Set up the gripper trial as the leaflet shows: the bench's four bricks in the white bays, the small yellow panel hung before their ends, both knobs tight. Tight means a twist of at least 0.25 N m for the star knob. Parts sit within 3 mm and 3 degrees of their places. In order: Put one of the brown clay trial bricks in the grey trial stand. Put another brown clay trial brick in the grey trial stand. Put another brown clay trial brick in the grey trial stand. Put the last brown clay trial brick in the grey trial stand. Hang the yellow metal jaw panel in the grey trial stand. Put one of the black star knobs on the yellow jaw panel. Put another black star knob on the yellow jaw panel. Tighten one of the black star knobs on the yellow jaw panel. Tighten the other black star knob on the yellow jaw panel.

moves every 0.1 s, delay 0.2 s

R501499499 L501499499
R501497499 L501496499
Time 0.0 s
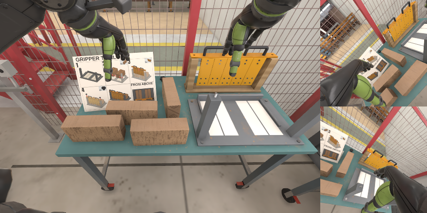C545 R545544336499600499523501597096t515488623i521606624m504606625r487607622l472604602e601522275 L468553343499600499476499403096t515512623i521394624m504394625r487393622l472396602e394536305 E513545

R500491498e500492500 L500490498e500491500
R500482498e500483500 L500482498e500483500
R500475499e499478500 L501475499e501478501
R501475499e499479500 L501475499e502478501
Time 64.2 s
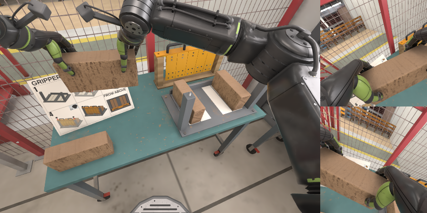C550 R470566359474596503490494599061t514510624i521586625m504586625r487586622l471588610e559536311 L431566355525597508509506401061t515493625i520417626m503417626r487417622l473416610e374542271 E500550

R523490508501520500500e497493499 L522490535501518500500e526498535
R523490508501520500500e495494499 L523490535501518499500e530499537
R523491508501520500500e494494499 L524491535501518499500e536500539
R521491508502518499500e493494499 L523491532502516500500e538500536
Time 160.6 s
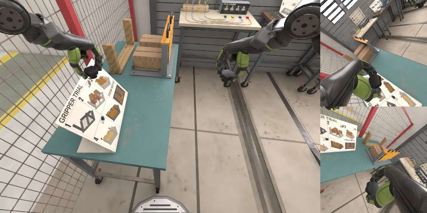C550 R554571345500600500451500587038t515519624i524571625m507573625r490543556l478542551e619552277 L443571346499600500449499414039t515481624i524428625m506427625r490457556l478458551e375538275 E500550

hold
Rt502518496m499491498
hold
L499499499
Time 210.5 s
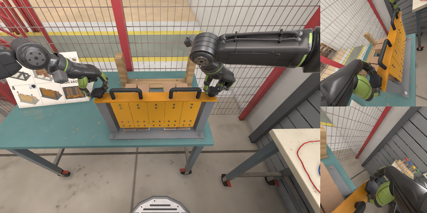C550 R550594350500600500595500530038t515521624i524574625m507575625r490541557l478541552e589530302 L439596348499600500424499435038t518479624i524427625m506426625r490459557l479459552e374541274 E500550

Rm500493499 L500498500500504500500
hold
R501498498500500499500t501515497i499493499
Rt501517497i499492499m499492498
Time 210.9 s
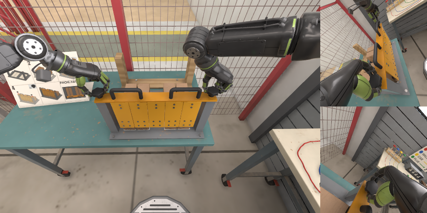C550 R550594350500600500600500504039t515521624i523575625m507575625r490543556l478542551e582526303 L439596348500600501409500458038t517479624i524427625m506426625r490458556l478459551e375545276 E500550

Rt501519496i499491498m499491497
Rt501520495i499490498 L501499499500500500500
hold
hold
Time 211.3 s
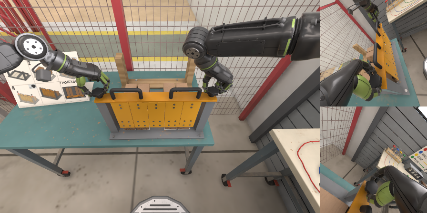C550 R550594350501600500600499504039t515521624i524575625m506575626r490543556l478542551e582526303 L439596348500600501409500458038t517479624i524427625m506426625r490458556l478459551e376545276 E500550

hold
L501499499500500500500
hold
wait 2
R501498499500498500500t500514497i499493499m500493498 L500499500499497500500t498486497i500506499m500507498r500499500
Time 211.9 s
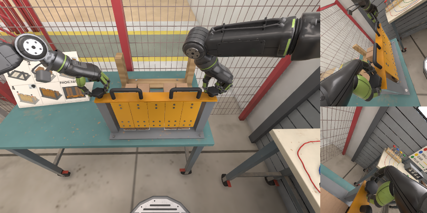C550 R550594349501600500600499504038t515521624i524574625m506575625r490543556l478542551e582526303 L439596348500600502409501459038t516479624i524427625m506426625r490458556l478459551e376545276 E500550

R501498499500495500500t500504500i500498500m500498500 L499499500499493500500t499496500i500502500m500502500r500499500
R501499499500490500500t500499500i500501500m500501500 L500499500499488499500t500501500i500499500m500499500r500501500
R501499499500483500500t500497500i500503500m500504500 L500499500499482499500t500503500i499497500m500497500r500501500
R500499499500474500500t499494500i500506500m500506500 L500500500499473500500t500505500i499495500m500495500
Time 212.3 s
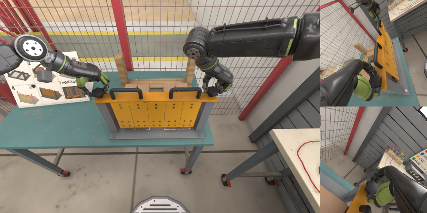C550 R550594350500600500600500509040t516520625i524575626m506575626r490543556l478542551e582526303 L439596348500600501411500453040t516480624i524426626m506425626r490457556l478459551e375545276 E500550

R500499499500466500500t499493500i500506500r500499502l500500503 L500499500499465500500t500507500i499493500m500494500r500501502l501502502
R501499498500462500500i500503500r500498506l501498505e526496484 L501498498500462499500t500505500m500497500r500501506l500502505
R501499498500461500500t499498500r500499504l501497506 L502498498500461499500i500498500r500501505
R501499499500461500500r501497504l500499503 L502499499500461500500t499500500
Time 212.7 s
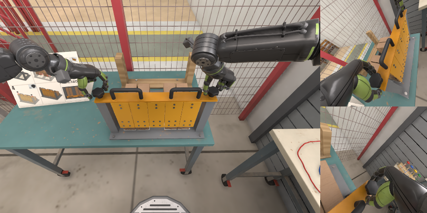C550 R550594350501600500587500550052t515514625i524581626m506581626r490542557l478542552e589524299 L439596348500600500439500421052t516486624i523420626m506419626r490459558l479460552e374543272 E500550

R501499499500459500500r500498504l500500502e531505478 L502499500500458500500r500500502l501500502
R501499499500455500500l500500502 L502499500500454500500r500500502
R501499498499453500500r500500502 L502499499500452500500r500500502l500500502
R502499498499453500500r500501501e529512473 L502499499500452500500r500500502l500500502e527490535
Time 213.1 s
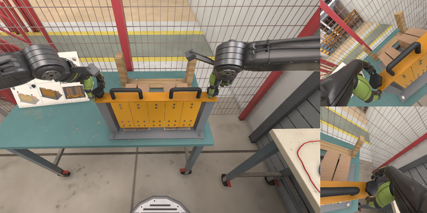C550 R550594350501600500542500591053t515513625i524581626m506581626r490539563l478540557e602525291 L439596348500600500496500400053t515487624i523419626m506419626r490460562l479461557e375541275 E500550

R502500499500455500500r500501501l501500501 L501499499500454500500r500500502
R501500499500459501500r500501501 L500499499500458500500r500500502l500500502
R501500499499462501500 L500500499499461500500e529495527
R500499500499464500500r500500501l500499501 L500500499499463499500
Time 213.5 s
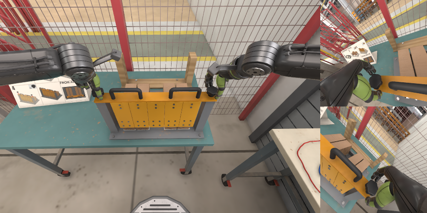C550 R550594350501600500474500597053t515513625i524581626m506581626r490540565l479540559e614530280 L438596348500600501561501421053t515487624i523419626m506419626r490460565l479461559e385537288 E500550

R500499500500464500500e504520502 L500499498499463499500e529489520
R500499500500463500500e502530507 L500500498499463500500e531480517
R501500499499463500500e498532512 L500498499500463500500e532477514
R500500498500472500500 L501498499500472500500e524485510
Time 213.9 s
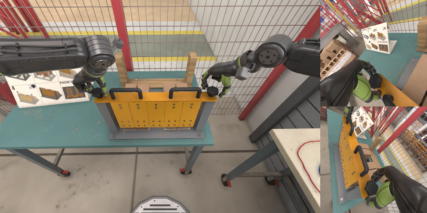C550 R550594350501600500423501564053t515513625i524581626m506581626r490540566l479539560e618539278 L439596348500600500596500472053t515487624i523419626m506419626r490460566l478461560e401532300 E500550

R499499498500487501500e497511506 L500498499500487500500
R499498498500497500500 Lt500501500
R499499498
hold
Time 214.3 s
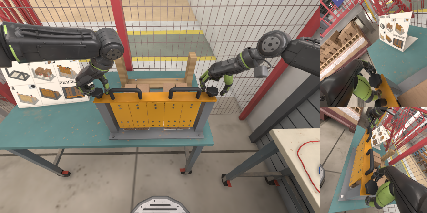C550 R550594349500600500409500542053t515513625i524581626m506581626r490540566l479539560e616545280 L438596348500600501600500498053t515486624i523419626m506419626r490460566l478461560e406528301 E500550

hold
R500499500500502500500t500507500i500493500m500492500 L500500500500502500500t500493500i500507500m500508500
R500499499500505500500t500502500i500499500m500498500 L500500499500505500500t501498500i500501500m500502500
R499499499501510500500t501509499i499496500m500496499r500501498l500501498 L499499498500510500500t501491499i500504499m500504499r500500499l501500498
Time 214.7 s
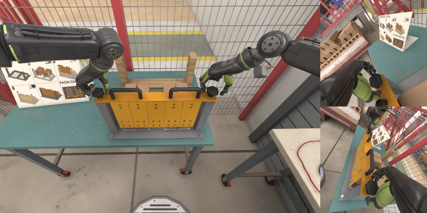C550 R550594350500600500410500543051t515514625i524579626m506580626r490540566l479539560e616545281 L439596348500600501600500496051t515486624i523420626m506421626r490460566l478461560e406528302 E500550

R499498498501517500500t500504500i500494500r500501500l500500499 L499498498500517500500t500496500i500505500m500501500r499500500l501500500e492496494
R499498498500526500500t500504500i500494500m500499500 L499499499500526500500i500505500m500501500
R499498499501534500500i500498500m500499500r500500501 L499499499500534500500i501500500m500501500r500500501
R499498499501537500500t502510498i499496499m500495499r500500498l501500499 L499499499500537500500t500492499i500503499m500504499r500500499l500500499e477497482
